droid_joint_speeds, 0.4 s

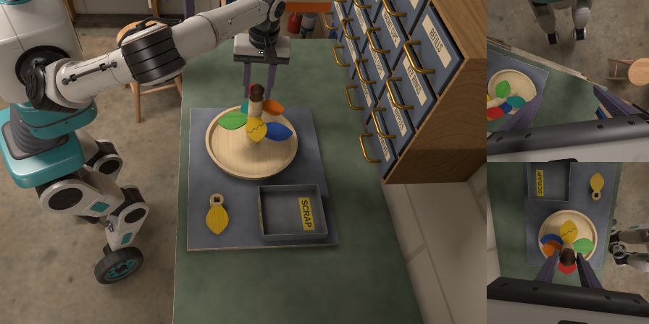R joints -37 137 31 85 -52 80 143, 492 -362 1037, 0 0 -100, -82 57 0, 44. L joints 121 4 -95 73 -60 97 -111, 440 -28 1103, 0 0 -100, 0 100 0, 128. Torso joints 336. Camera 37 -935 1762, 34 46 -82, 84 -54 5

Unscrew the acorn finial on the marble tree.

[0.02, 0.01, -0.04, 0.01, 0.02, -0.02, 0.34, 0.81, 0.00, 0.00, 0.00, 0.00, 0.00, 0.00, 0.00, 0.00, 0.000]
